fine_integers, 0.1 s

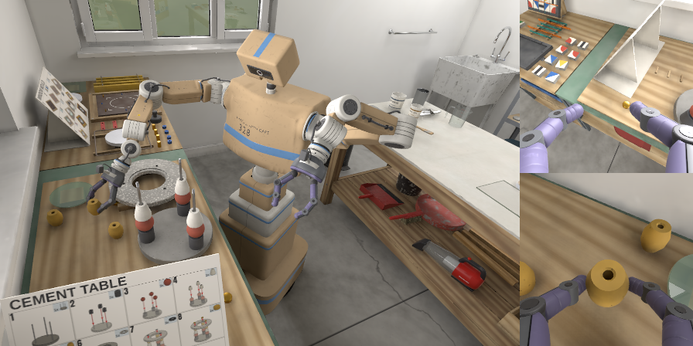R 687 -274 847, 77 3 -64, 4 -100 0, 39, tips 0 -27 145, 0 29 146. L 510 375 1103, 77 -1 -64, -1 -100 0, 52, tips 0 34 146, 0 -34 147. Base. Camera 1060 621 1634, -69 -43 -59, -57 81 8
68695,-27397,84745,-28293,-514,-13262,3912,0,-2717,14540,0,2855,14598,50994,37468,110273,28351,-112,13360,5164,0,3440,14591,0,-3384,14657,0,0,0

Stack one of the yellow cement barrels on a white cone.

66870,-24949,88586,-28101,-1178,-13164,2433,0,-567,13767,0,-306,13395,50966,37496,110266,28352,-111,13359,5204,0,3514,14591,0,-3493,14661,2,0,2
